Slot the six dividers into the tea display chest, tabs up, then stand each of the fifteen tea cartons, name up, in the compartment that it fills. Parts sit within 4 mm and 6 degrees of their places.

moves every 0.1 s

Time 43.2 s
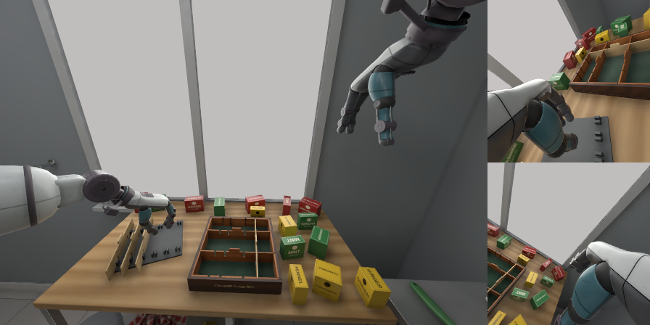C520 R567515342500600500504500600119t521486652i530630654m506630655e636467224 L422611372503600504431505427026t521465653i530419654m506419654e337537261 E502520

Re500500499 L467503503500525499500e497525499
L466504502499525500500
L468503502499524500500
L476502502499519499500
L486501502499511500500
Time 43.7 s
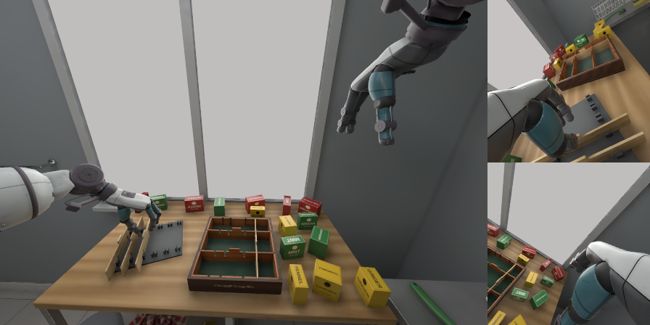C520 R567515342500600500504500600119t521486652i530630654m506630655e636467224 L405612373506600503407507463026t521465653i530419654m506419654e337545262 E502520

L494501501499505501500
hold
hold
hold
hold
L499503500t500498500i500503500m500503500
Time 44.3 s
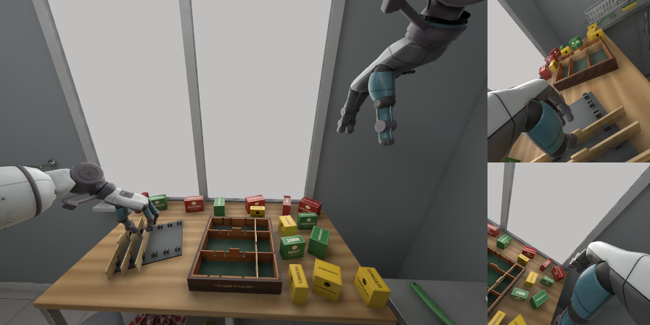C520 R567515342500600500504500600119t521486652i530630654m506630655e636467224 L403613373506600502405506470026t521465653i530419654m506419654e337545263 E502520

L499506500t500496500i500504500m500505500
L500512500500500499500i500504500m500505500
L500515500t500497500i500504500m500505500
L500514500t500497500i500504500m500505500
L500509500i500504500m500505500
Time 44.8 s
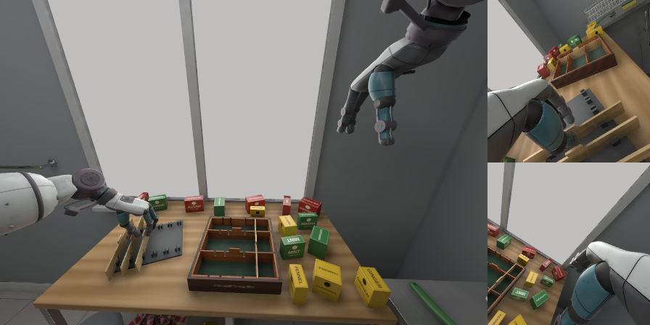C520 R567515342500600500504500600119t521486652i530630654m506630655e636467224 L403618373507600502405507469014t522460653i530425654m506426654e338547264 E502520

L500504500t500497500i500505500m500505500
Lt500497500i500505500m500505500
Lt500497501i500505500m500505500
L500499500t500497501i500505500m500505500
L500494500t500496500i500505500m500503500
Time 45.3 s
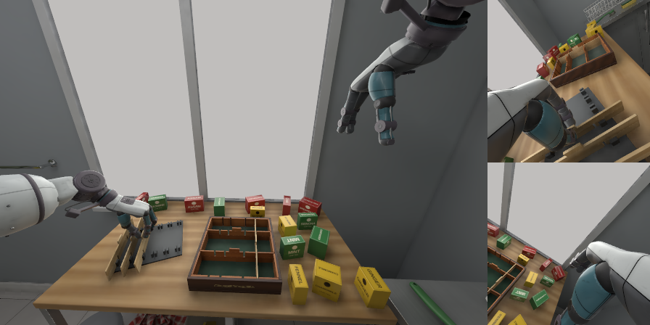C520 R567515342500600500504500600119t521486652i530630654m506630655e636467224 L403619373506600502405507469003t522456654i530432655m506434655e338547264 E502520

L500486500t500498500i500501500m500501500
L500471500t500493497i500503498m500502498e499490497
L501459500500499500500t501488496i500506497m501504497e499485496
L503458500500497500500t501485495i500508496m501505497
L507467499500494500500t501487496
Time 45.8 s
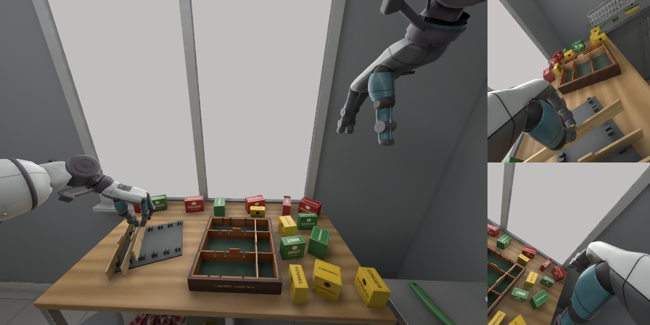C520 R567515343500600500504500600119t521486652i530630654m506630655e636467224 L403604373506600503406507468000t522454653i530434654m506434654e337543262 E502520

L514482499499486500500i499508497m500505498
L521493499500479501500
L527500498500474501500
Re500501500 L529500498501472500500e497492491
L529500498501473500500
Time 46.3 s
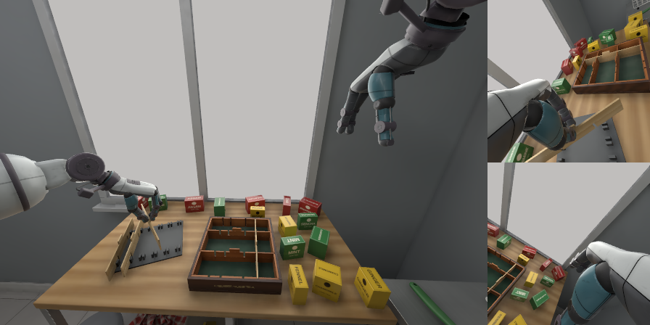C520 R567515342500600500504500600119t521486652i530630654m506630655e636467224 L414600373504600503424505435000t522454653i529434654m506435654e336540258 E502520

L528499498501474500500
L527500498501474500500
L527500498502474500500
L528500498502474500500e507500516
L530501498501472500500e511507526
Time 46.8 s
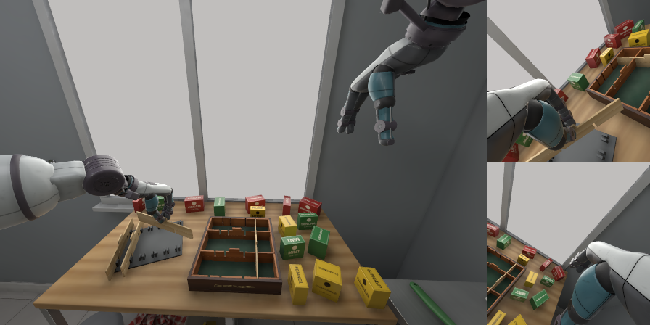C520 R567515342500600500504500600119t521486652i530630654m506630655e636467224 L428599372502600505463506407000t522454653i529434654m506435654e338537262 E502520

L532501499501469501500
L535500499501468501500
L536500499501467501500
L536500499501467501500e540486553
L535501498500467501500e546485555
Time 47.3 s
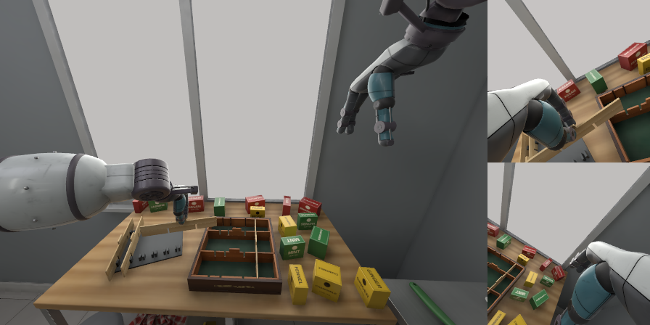C520 R567515343500600500504500600119t521486652i530630654m506630655e636467224 L445600371499600506520506402000t522454653i529434654m506435654e351535284 E502520

L535501498500467501500e552482554
L535501498500467501500e557481552
L535500498500467501500e561485549
L536500498499467501500e563483544
L536501498498467502500e568472538
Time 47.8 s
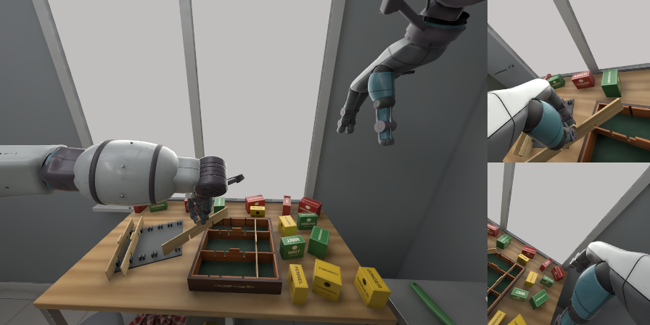C520 R567515342500600500504500600119t521486652i530630654m506630655e636467224 L463600370496600504572505431000t522454653i529434654m506435654e379526309 E502520

L535500499499467502500e572460530
L534500498499468501500e572459522
L534499498500468501500e570460515
L529502498499472501500e564470511
L523506499499478501500e551480507
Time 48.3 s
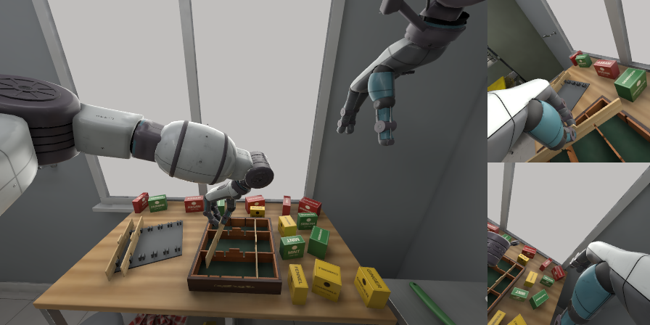C520 R567515342500600500504500600119t521486652i530630654m506630655e635467224 L480600369494600501598506481000t522454653i529434654m506435654e414507319 E502520

L515511500499485500500e533490504
L507513500500493500500e519495502
L501509500500498500500e509498501
Le502499500
L500501499
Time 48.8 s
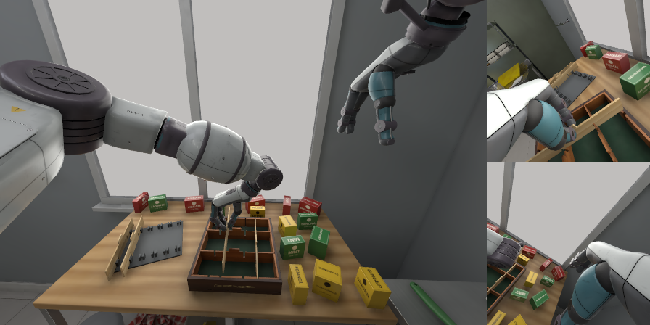C520 R567515342500600500504500600119t521486652i530630654m506630655e636467224 L484605368494600499600506495000t522454653i529434654m506435654e424504320 E502520

hold
hold
hold
L499500501498501499500
L498500501497502499500
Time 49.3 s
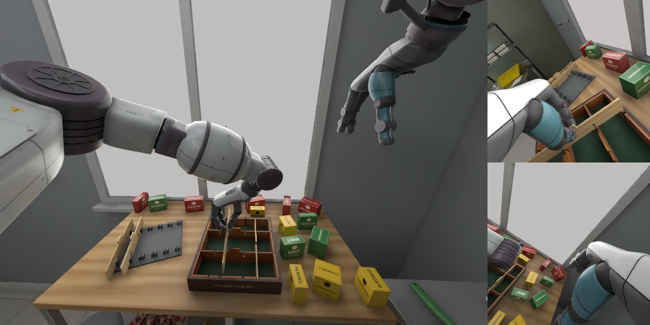C520 R567515342500600500504500600119t521486652i530630654m506630655e636467224 L484605368494600498600506494000t522454653i529434654m506435654e424505320 E502520

L498500501496503499500
L499500501497504500500
L499502501498502500500
L500504500
L500505500
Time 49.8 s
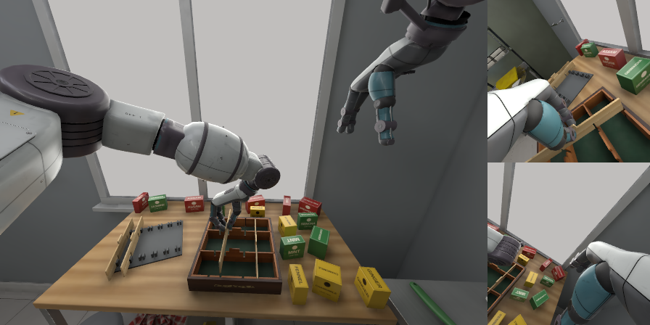C520 R567515342500600500504500600119t521486652i530630654m506630655e636467224 L483606369495600494599505490000t522454653i529434654m506435654e423506321 E502520

L500505500
L500506501
L500506501
L500505501
L500505501501500500500
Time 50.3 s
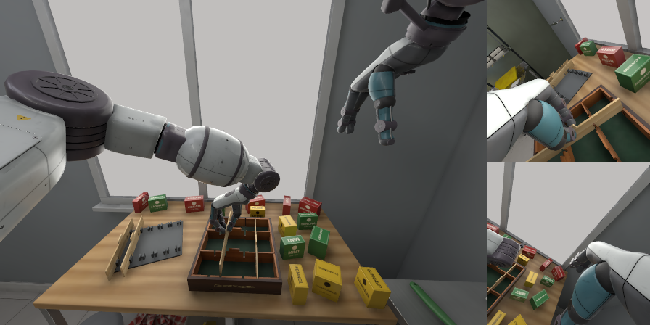C520 R567515342500600500504500600119t521486652i530630654m506630655e636467224 L483609369495600494599505490000t522454653i529434654m506435654e423508322 E502520

L500504500502500500500
L500504499502500500500e501497499
L500503499502500500500
L501503499502500500500
L500503499502500500500
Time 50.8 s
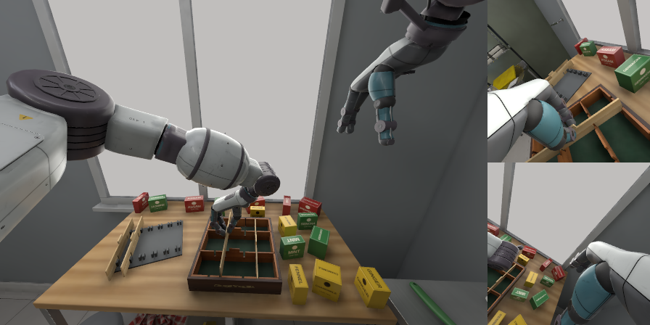C520 R567515342500600500504500600119t521486652i530630654m506630655e636467224 L484611369495600497599505490000t522454653i529434654m506435654e424507322 E502520

L500502499
L499501499501500499500
hold
L500500500500500500500
hold
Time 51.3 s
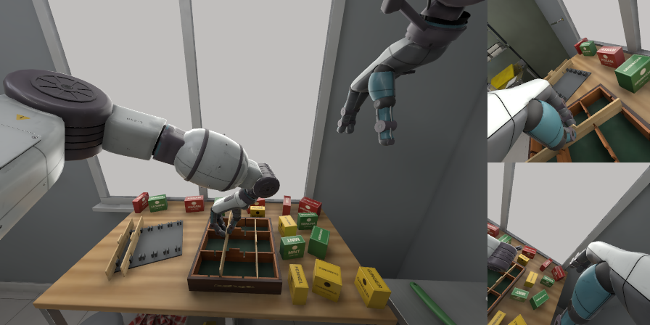C520 R567515342500600500504500600119t521486652i530630654m506630655e636467224 L483611368495600499599505490000t522454653i529434654m506435654e423507321 E502520

hold
L500503500
L500507500
L500513500
L500517500
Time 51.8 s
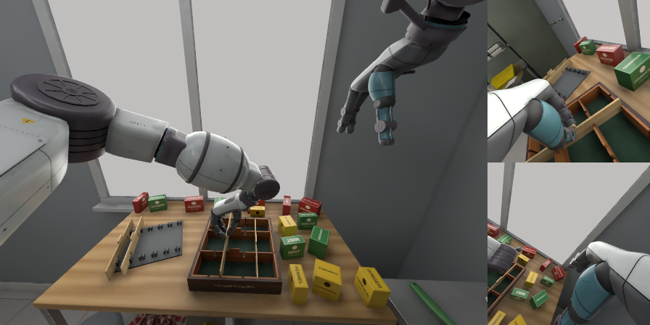C520 R567515342500600500504500600119t521486652i530630654m506630655e636467224 L483613368495600499599505490000t522454653i529434654m506435654e424509322 E502520

L500515500
L500510500
hold
hold
hold
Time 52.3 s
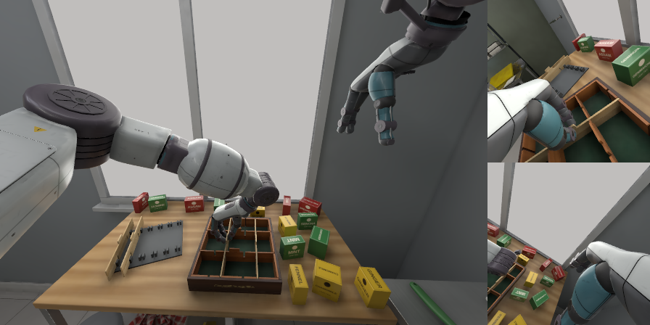C520 R567515342500600500504500600119t521486652i530630654m506630655e636467224 L483619368495600499599505490000t522454653i529434654m506435654e424512323 E502520

hold
L500501500t500491497i500506498m500504498
Lt500497499i500502499m500501499
Lt500501500i500499500m500499500
L500500500
Lt500501500i500499500m500499500
L500499500i500499500m500499500
L500493500t500503500i500497500m500497500
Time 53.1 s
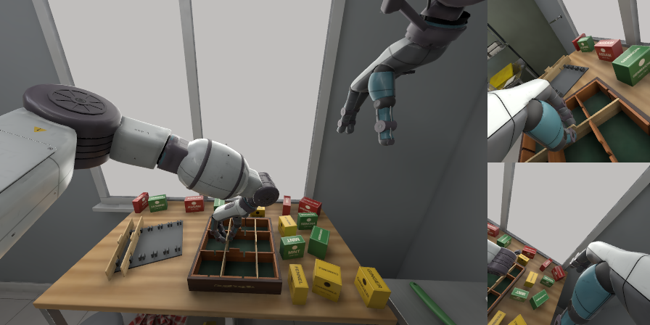C520 R567515342500600500504500600119t521486652i530630654m506630655e636467224 L483619368495600499599505490003t522456653i530432654m506433654e424512323 E502520

L499485500500501500500t500506500i500493500m500492500e498490496
L495478500500504500500t500509500i500489500m500488500e492483492
L489478500500509500500t500508500i500490500m500489500e484481489
L479485500500518500500t500504500
L469495500500526500500t500501500
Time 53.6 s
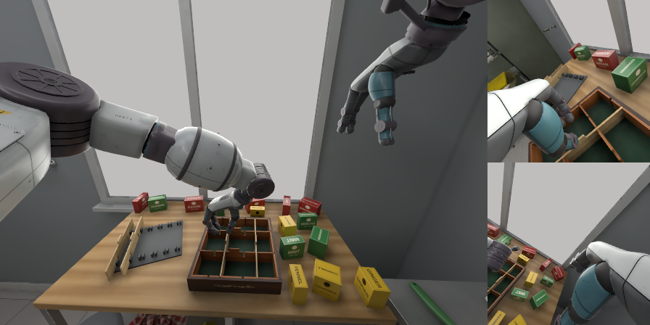C520 R567515342499600500504500600119t521486652i530630654m506630655e635467224 L479610369495600500597505476026t521466653i530420654m506420654e417505319 E502520

L463500500500530499500e443500480
L461501501500532499500e433508476
L461501501500533499500e432509471
L461500500501533500500e432506464
L461500499501533500500e433506458
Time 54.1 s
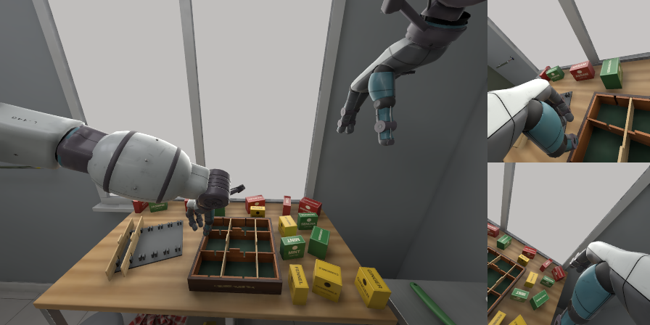C520 R567515342499600500504500600119t521486652i530630654m506630655e636467224 L459610369496600502567504426026t521466653i530419654m506419654e385506305 E502520

L461501500500534499500e434511453
L461501500500534499500e436515449
L460501500500533499500e439520446
L460501501500532498500e445523445
L462501501500532498500e449534446
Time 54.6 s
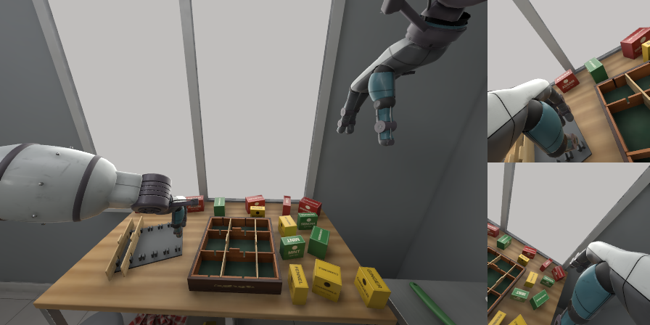C520 R567515342499600500504500600119t521486652i530630654m506630655e636467224 L439610369498600503513503401026t521466653i530419654m506419654e354514280 E502520

L465501501501530499500e457536451
L466502500500528499500e469525458
L469501501500526498500e477520465
L471500502500524498500e482524473
L473500502500522499500e484527477
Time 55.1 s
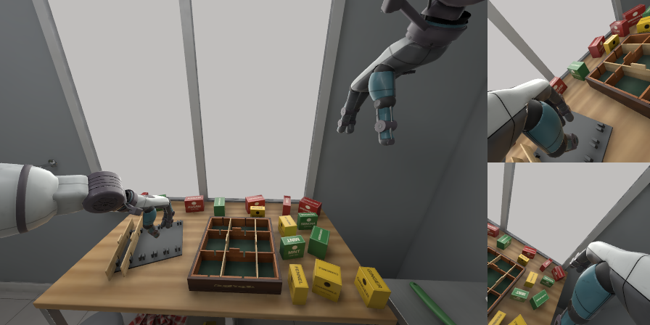C520 R567515342499600500504500600119t521486652i530630654m506630655e636467224 L422610369501600504463504407026t521466653i530419654m506419654e338528259 E502520

L473502501500522499500e487528481
L473503501500523499500e491526487
L472503501499523499500e494523493
L471503501499524499500e496522497
Re500501500 L470503501500526499500e499521501
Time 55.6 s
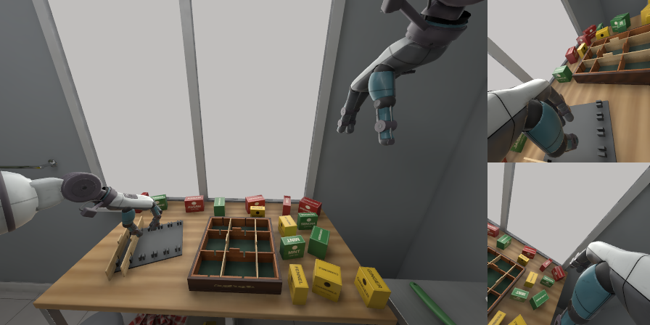C520 R567515342500600500504500600119t521486652i530630654m506630655e636467224 L408611370503600504428505431026t521466653i530419654m506419654e334541253 E502520

L469504501500527499500e502519506
L470502502499526499500
L474503501499523499500
L483502501499516500500
L491502501499508501500
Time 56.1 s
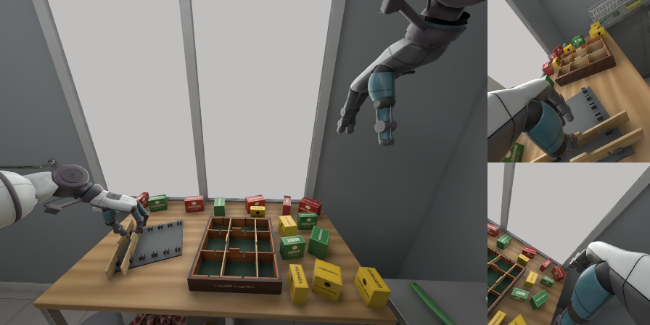C520 R567515342500600500504500600119t521486652i530630654m506630655e636467224 L394612370506600503406507467026t521466653i530419654m506419654e335547257 E502520

L497500501499503501500
hold
hold
hold
L499503500t500498500i500501500m500502500
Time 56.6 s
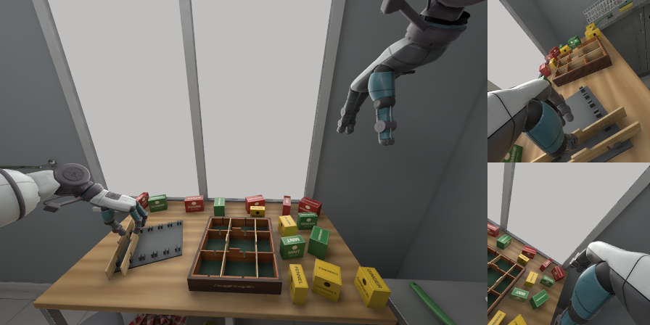C520 R567515342500600500504500600119t521486652i530630654m506630655e636467224 L393612370505600502405506469026t521466653i530419654m506419654e335547258 E502520

L499507499500500499500t500495500i500504500m500505500
L500513499t500495500
L500517500t500496500i500504500m500505500
L500514500t500496500i500504500m500505500
L500509500t500496500i500504500m500505500
